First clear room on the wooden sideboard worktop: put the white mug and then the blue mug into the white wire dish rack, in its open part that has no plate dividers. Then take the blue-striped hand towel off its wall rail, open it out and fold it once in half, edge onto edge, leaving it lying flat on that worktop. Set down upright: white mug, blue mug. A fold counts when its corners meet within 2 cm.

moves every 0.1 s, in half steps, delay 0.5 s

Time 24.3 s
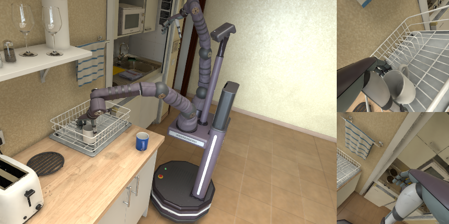C530 R522580665500600500408500540114t515476637i521609641m504609641r487610636l472611618e590604673 L414713532500600500575500434095t515513640i521403641m504404641r488405636l473401621e512639551

L503494503
L503476503
L503452503
L503424500r500501500
L507406501t500503500i500497500m500497500r501499500l500496500
L531408502501500499500
L561424503503500497500
L596450503504498496500
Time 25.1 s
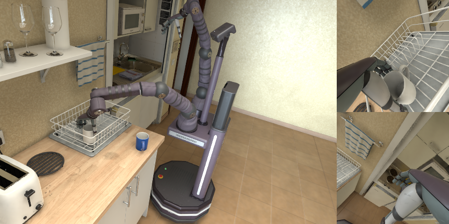C530 R521580665500600500408500540114t515476637i521609641m504609641r487610636l472611618e590604673 L414712533500600500575500434094t515513640i521403641m504404641r487401636l473401621e512638551

L618470504504498496500
L629488506506496497500
L632496509504494498500
L632504512503492500500
L632508515500492500500
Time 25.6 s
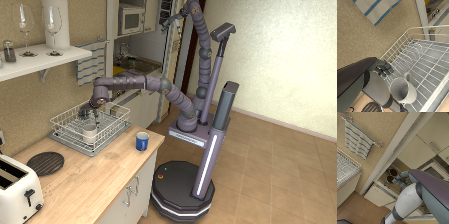C530 R521580665500600500408500540114t515476637i521609641m504609641r487610636l472611618e590604673 L420695533501600501575500434100t515516640i521401641m504401641r488400636l473397621e516632554

L632514515500492500500
L632516515499492501500
L631520514499490501500
L629522515499490501500
L626522515497488500500e564472563
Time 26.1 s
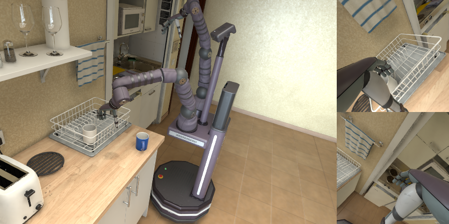C530 R522580665500600500408500540114t515476637i521609641m504609641r487610636l472611618e590604673 L447693534501600504578501437100t515516640i521401641m504401641r488400636l473397621e537616559

L619522514496490499500e557478562
L599518512496490499500e545484554
L575512508
L545506504499496499500
hold
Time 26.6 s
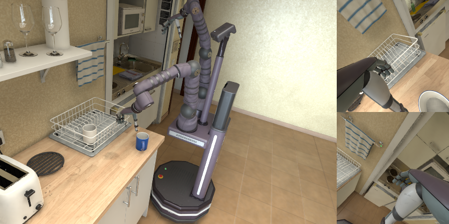C530 R522580665500600500408500540114t515476637i521609641m504609641r487610636l472611618e590604673 L475697537499600502582502443100t515516640i521401641m504401641r488400636l473397621e555606571

hold
hold
hold
L503520503
L504544501
